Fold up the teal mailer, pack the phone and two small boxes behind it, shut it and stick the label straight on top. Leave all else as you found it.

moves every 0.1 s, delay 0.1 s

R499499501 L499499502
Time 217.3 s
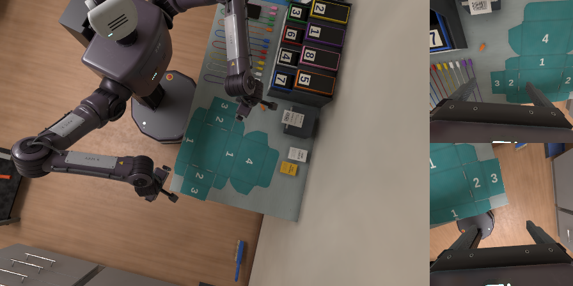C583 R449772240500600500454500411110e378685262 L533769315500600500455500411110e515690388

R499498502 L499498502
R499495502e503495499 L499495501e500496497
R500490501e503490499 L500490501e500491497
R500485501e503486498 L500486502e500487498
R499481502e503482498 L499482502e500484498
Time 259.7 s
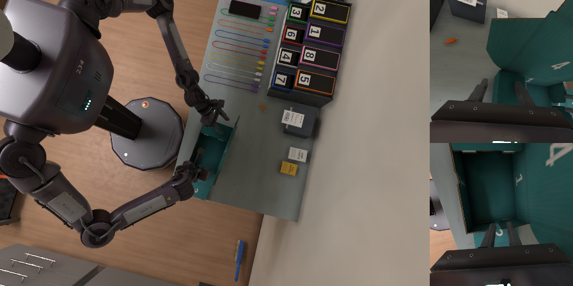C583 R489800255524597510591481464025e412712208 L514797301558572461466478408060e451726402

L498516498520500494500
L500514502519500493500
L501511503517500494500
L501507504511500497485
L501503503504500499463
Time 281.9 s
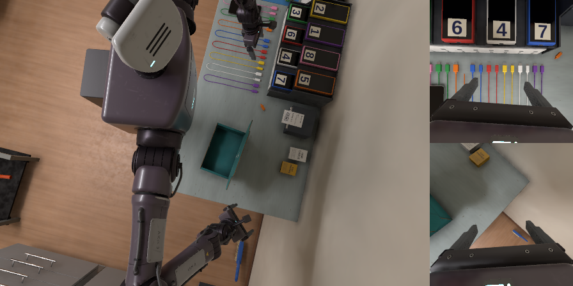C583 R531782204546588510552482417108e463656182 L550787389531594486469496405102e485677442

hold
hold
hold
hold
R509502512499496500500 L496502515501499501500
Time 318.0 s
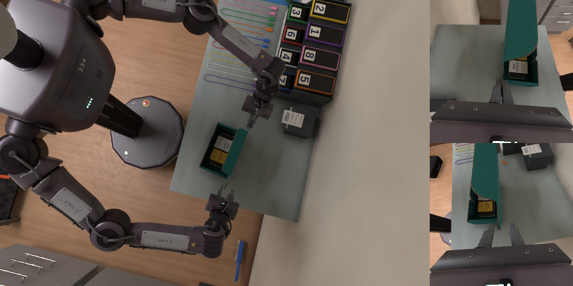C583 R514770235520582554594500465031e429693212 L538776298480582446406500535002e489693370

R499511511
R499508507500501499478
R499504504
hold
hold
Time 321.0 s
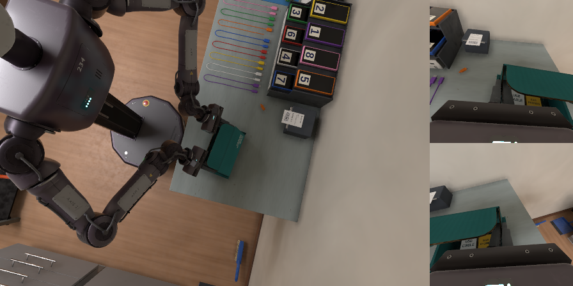C583 R502782253575557466457504410003e415708209 L519782297578556473469496405003e481706388

R489520503494500486500e525517537 L490520505494501486500e493522464
R491519503494500486500e509530539 L492520504494500486500e482532470
R493513502496500490500e500525527 L494514503496500491500
R496506501 L496507502
L498503501500500500500
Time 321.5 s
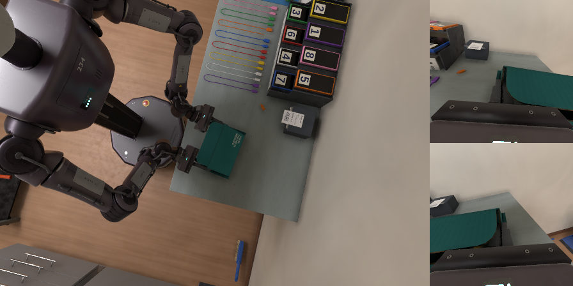C583 R497791255588531463459506409003e427716227 L515791299589531467467495406003e478716370

hold
hold
L499499502502501502512
L497497503504502502500e502496513
L485492508e497502517
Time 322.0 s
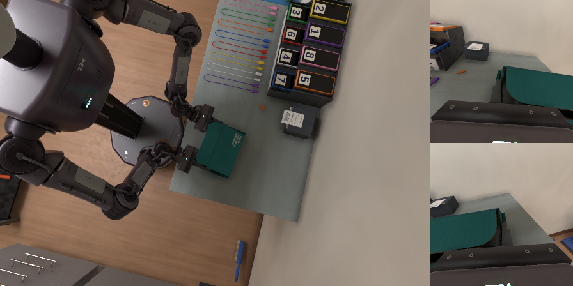C583 R497791255588530462459506409002e427716227 L515791299589530467466496406002e478716370

L475488516500501502504e494505522
L486485527500502505500e498494543
L503482533500503509486e501477563
L511479521499505513500e505463561
L510479505498507516500
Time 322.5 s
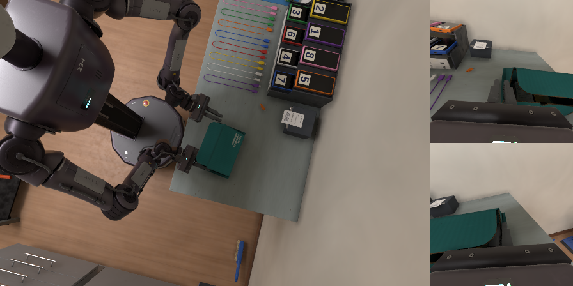C583 R497791255588531463459506409002e427716227 L510785310585539464463495407002e476712389

L508480496499507517500
L507484491499507517500
L506488486498508518500
L507491484498508519500e505477507
L508497474497508521500e514483488
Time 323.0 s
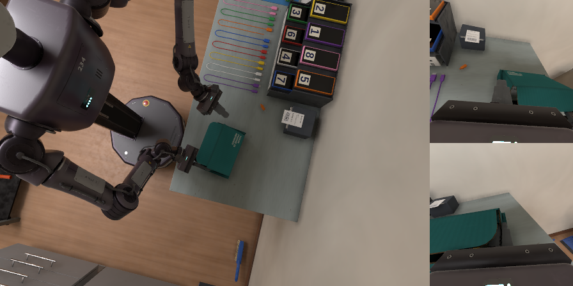C583 R497791255588531462459506409002e427716227 L515775308564561453455479413000e477694409

L509504460496510525500
L507509453495510527500
L505510454495509526500
L497513469497507519500
R498500500500500501512 L488517488499504510500
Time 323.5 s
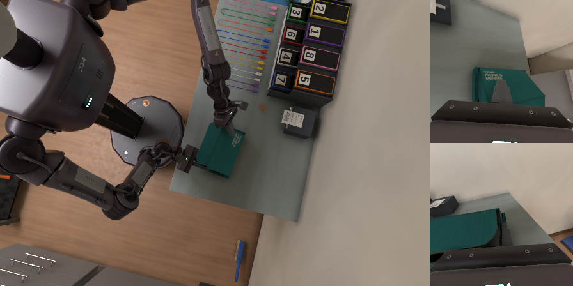C583 R497791255588530462459506409002e427716228 L520778287523576439457451424000e485691395

R498499500499499502500 L488514499
R498496500498498503500e495497490 L494505501499501500500
R489493503499499503500e491501491 L498500501
R477491506500499502493e478514492
R471489496501499501500e463516481 Le502498496
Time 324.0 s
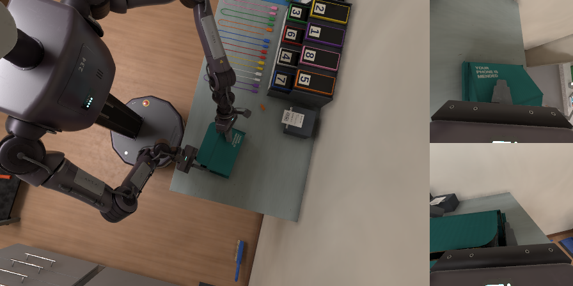C583 R496790255587533464461503408014e425716225 L517783284513576437459446427000e485694391

R469486479501500502486e458504468
R477479479505499508500e461483457
R488471489509496514500e466464450
R495470499510495515500
R497478504509496513500
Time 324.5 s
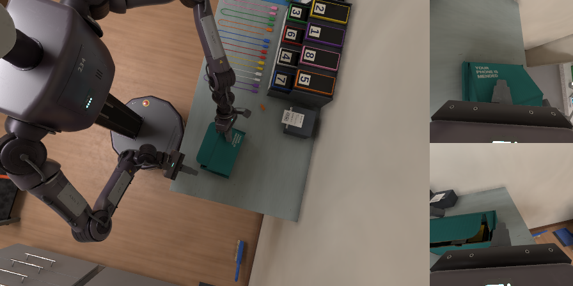C583 R483780249583547470463505407000e405712207 L517783284513576437459447426000e486693391

R497483506507497511500
R497485507507497510500e470489487
R498489511508497510500e471501495
R500495518508496510500e480513504
R503499524509496510500e490525513
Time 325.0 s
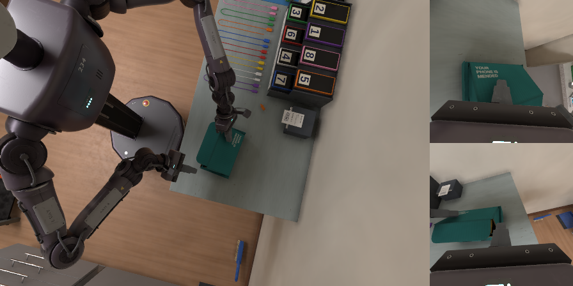C583 R483770253572567483467512406000e390702196 L517783284513576437459447426000e486694391

R504500528510496510500e498533520
R505502533512496512500e510536526
R507504538513495513500e523535532
R507503535512496512500e527527529
R504503529510497509500
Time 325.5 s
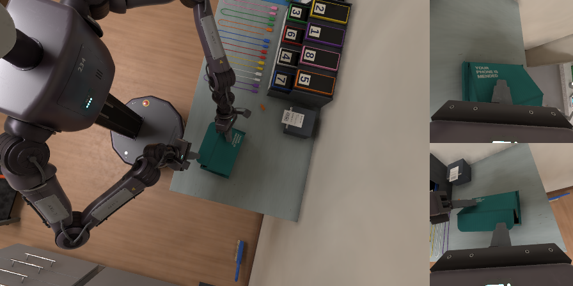C583 R486771269557582504471525408000e392719208 L517783284513576437458447426000e486693391

R502501518506498506500
R499500507
hold
R498499500500499500500
hold
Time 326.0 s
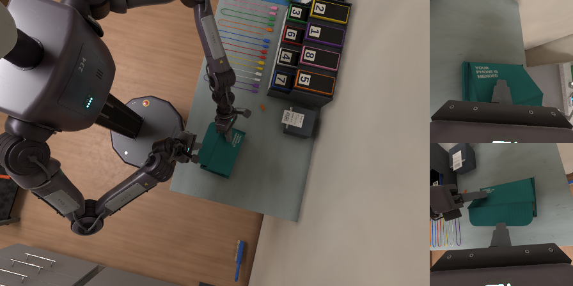C583 R487772277549586514470531410000e398724214 L517783284513576437458446426000e486693391

hold
R501507499 L499500500500499500500
R502519498500498500500 L499500500500498500500
R503523497 L499500500500498500500
R503520497501499501500
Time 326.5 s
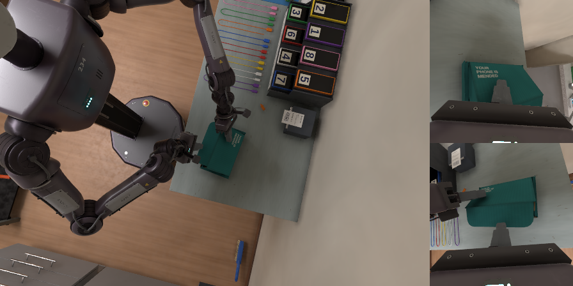C583 R488776277548586515472531409000e397724214 L517783284514576437460446426000e486694391

R505517497501499502500
R506517497501499503500 L498501501
R508514497501500503500
R508511497502500504500 L498501501
R508509497502499504500 L498502501
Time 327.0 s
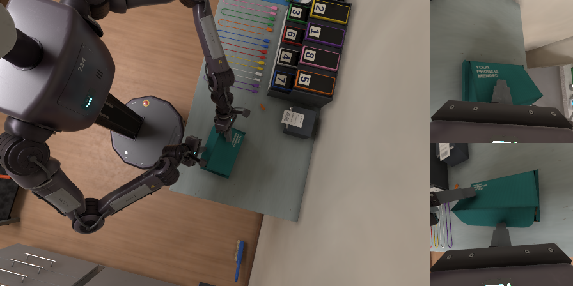C583 R491786276544588518472532409000e399725216 L517783284515576437460446426000e486694391

R507510497501499504500 L497503501
R506509497501500504500 L497504501
R504508498502500503500 L496506501
R502508499502499503500 L496506501
R500508499502499503500 L496507501
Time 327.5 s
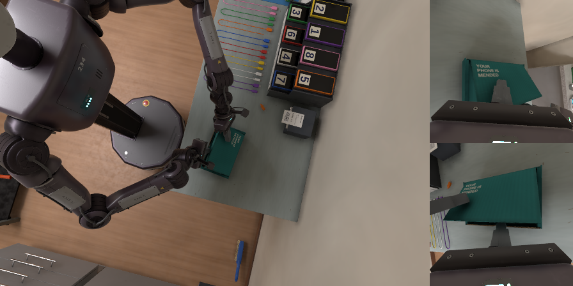C583 R494791275537591521471533410000e404725219 L516785284515576437460446426000e485695392

R499508500502500504500 L496507501
R499508500501500504500 L496507501
R500504500501500502500 L497507501
R500501500 L497508501
R497498501 L497508501
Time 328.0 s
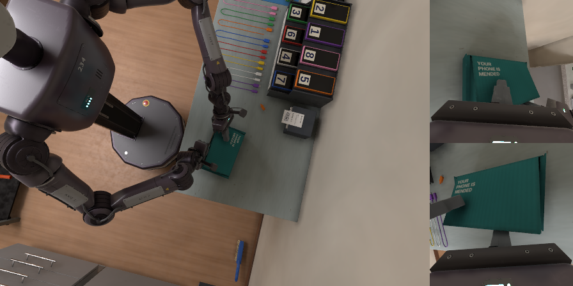C583 R494796275530592525470534411000e406726221 L515788285515576437460446426000e485696392

R492497503e498498496 L496509501
R487493505 L496510502
R483487506 L497511502
R485489506 L497512501
R492495503 L498511501
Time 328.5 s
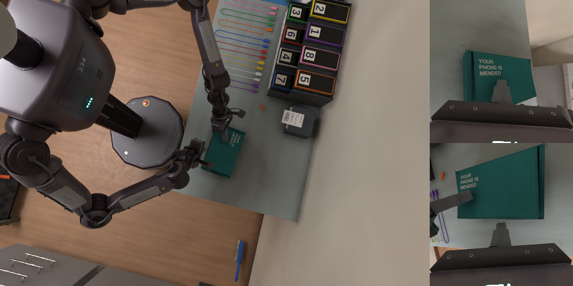C583 R489793277530592525470534411000e403726219 L514792285515576437460446426000e484699391

L499510501
R500499500 L499509501
L500506501
hold
hold
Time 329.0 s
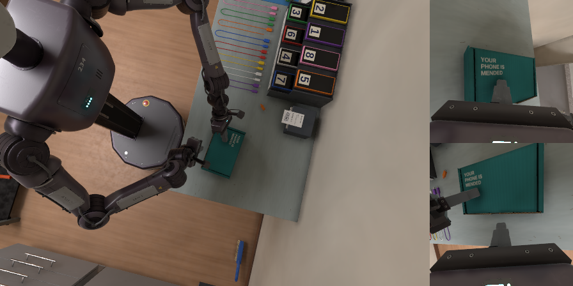C583 R487792277530592525470534411000e402726219 L513796285515576437460446426000e483701389

hold
hold
R500498500 L499501501
R506491498500500499500 L500490504503501498500e504490501
R515483495500500498500 L501478510505503496510e506481507
R529484490500500496500 L503477522509507490507e505477513
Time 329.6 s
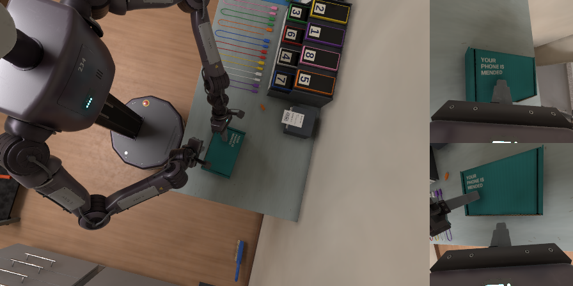C583 R490790276531592525470534411000e403725219 L514794287515578439458449425000e484699390

R542490486499500493500 L503485535515510484509e503478515
R549494483499500492500 L505492540518512481500e502480513
R551495482500501492500 L506495540518513480504e501482511
R549495483500501492500 L506497540518513480500
R544496484500500492500 L506497540518513481503
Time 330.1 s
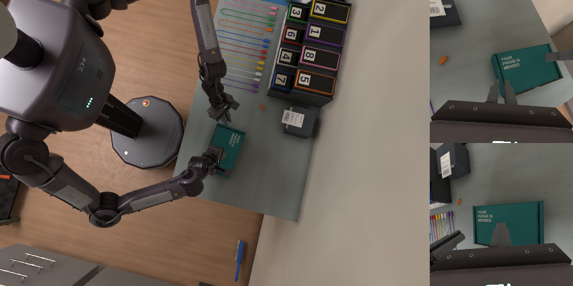C583 R515785268542587524474537411000e413722221 L517787306531585458432489427011e485688398

R533497488500500494500 L506496540518512481500
R522497492500501496500 L506495539518512480504e497489511
R510498496499501497500 L505495539518513480500
R502499498 L506495539518513481503e490497518
L506495538518512481500e484506523
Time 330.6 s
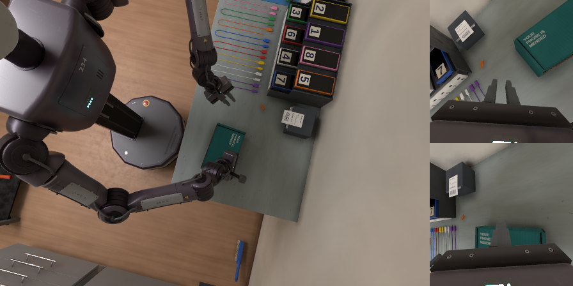C583 R528784263550584523477539411000e421719224 L521785328554581477422538451021e482681407

L506495538517512480504e482509522
L506495538517513480500e483508519
L506494537518513480500e485508515
L505494533516511482500e488510510
L504494528514510484504e490511507
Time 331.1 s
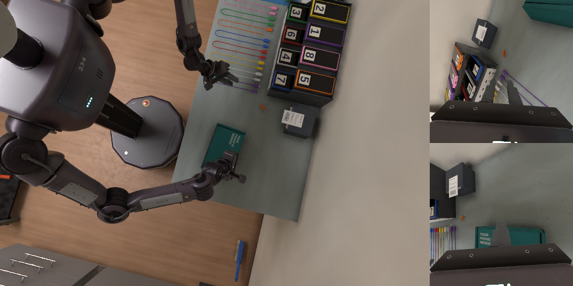C583 R529784263550584523477538411000e421719224 L524783349576563485435575487025e472684419

L504494523512509486500e492509505
L502495519510507489500e493510503
L501497511506504493500
hold
L499498499
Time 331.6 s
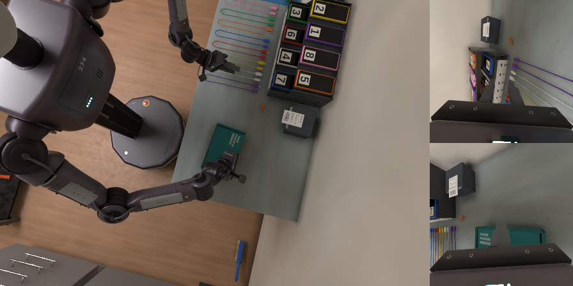C583 R529784263550584523477538411000e421719224 L526781360585550485450586508029e468689422

hold
hold
R498499500
hold
R497499499 L498499499
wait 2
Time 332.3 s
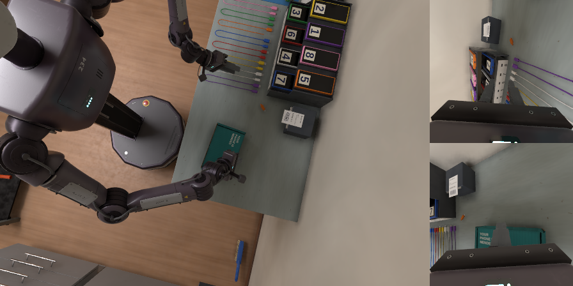C583 R528784263550584523477539411000e421719224 L526781359585550485451587508029e468689422

hold
L499499499 B502499499
B509497497
B519495493
B528492490
B535490487
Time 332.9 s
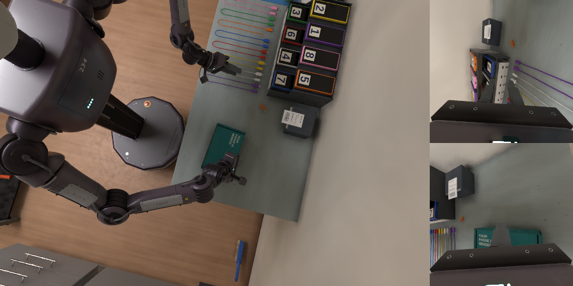C583 R530783260550584522476538411000e423719221 L529780356585550484451587508029e472689418

B540488485
B543487484
B543487484
B541488485
B537489486
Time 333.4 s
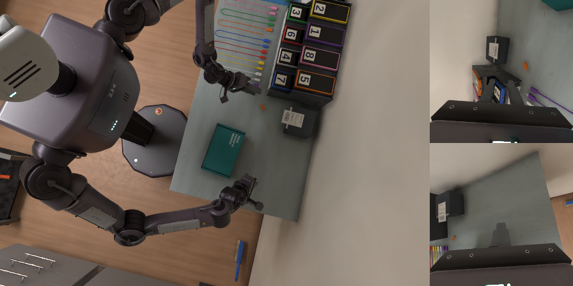C583 R546784237551584520471539413000e436719205 L550781333584550480451586511029e496689399

B531491488
B523493491
L497498501 B514496495
hold
hold
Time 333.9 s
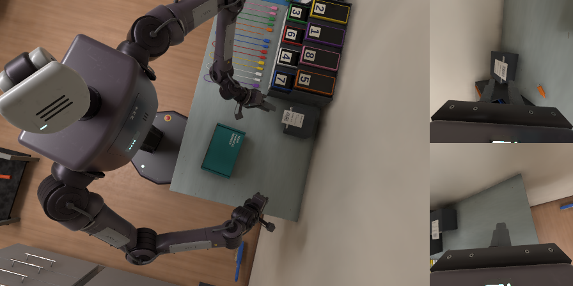C583 R555785220552584518467539414000e443719193 L563781316583550476451586514029e511689385

hold
hold
hold
hold
hold
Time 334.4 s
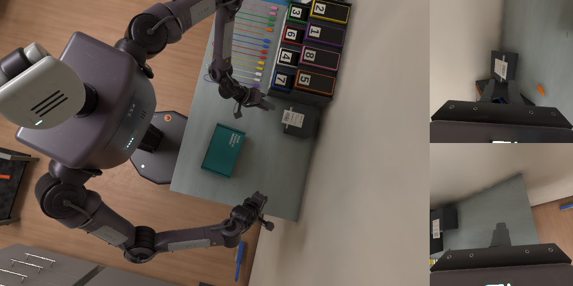C583 R554784222552584518467538414000e444719194 L562781317583550476452587513029e511689386

hold
hold
hold
L504506498499500495500
L510514496498500491500e503528482
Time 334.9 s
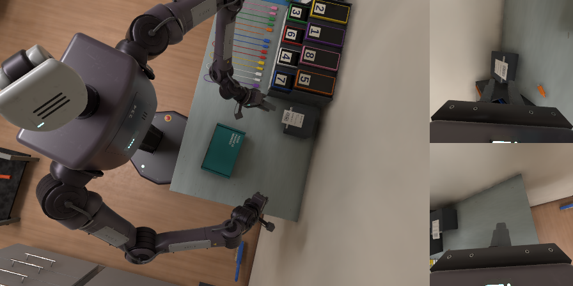C583 R555784221552584518467539414000e444719194 L563781317583550476452587513029e511689385

L514520495497500488500e498540478
L516522495496500485500e494545474
L520519493496500486500e492541474
L524515492497500490500
L523509493498500494500
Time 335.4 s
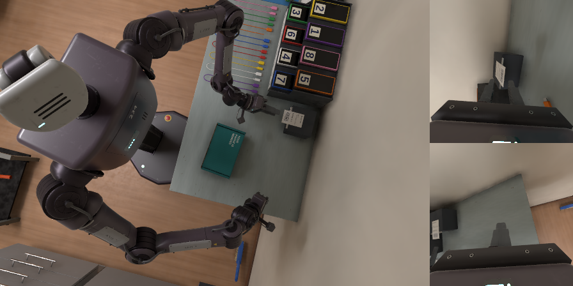C583 R555784221552584518467539414000e444719194 L572791314592529474472596508029e510708374

L517504494499500497500
L509501497
hold
hold
L498499500500500500471
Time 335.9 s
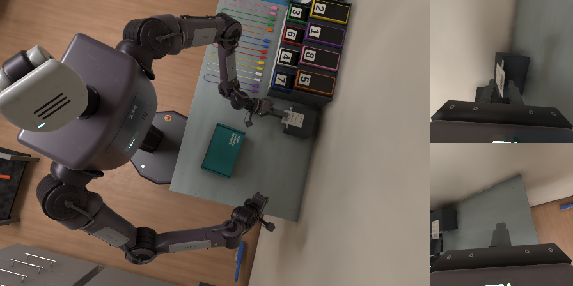C583 R555784221552584518467539414000e444719194 L580794312594523473478597506029e510713368

hold
hold
hold
hold
hold
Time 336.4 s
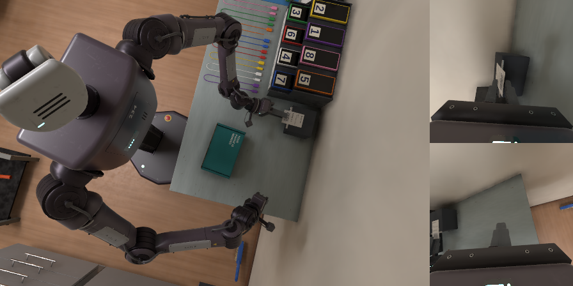C583 R555784221552584518467539414000e444719194 L580794312594523473478597506008e510713368

hold
L498501500501500500500
hold
hold
hold
L489489502501500503500
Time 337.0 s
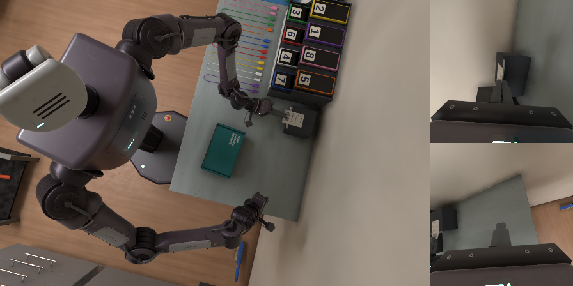C583 R555784221552584518467539414000e444719194 L580794312594522473479598506000e510714368

L479476503502500505500
L467469495502501507500
L463469481502502509500e505476516
L467481462502503506500e507494495
L475494446501504502500e508514475
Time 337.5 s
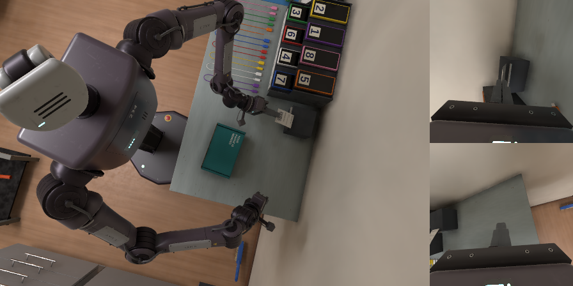C583 R555784222552584518467538414000e444719194 L568782309591533473469595509000e511703377

L478500439501504501500e507522465
L478501440500504501500e505522462
L476501441500504500500e502521459
L475499441500504500500e499520458
L475499442500504501500e497518458
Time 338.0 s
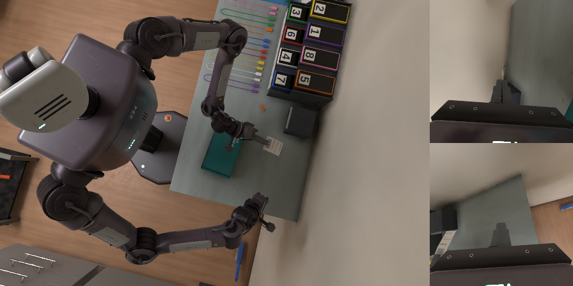C583 R555784221552584518467539414000e444719194 L555782278587536467467593513000e514713360

L476501443501504501500e495517458
L478501445501504500500e493514459
L480500449500503501500e491511463
L483499458500503501500e491509470
L486500469e493506478
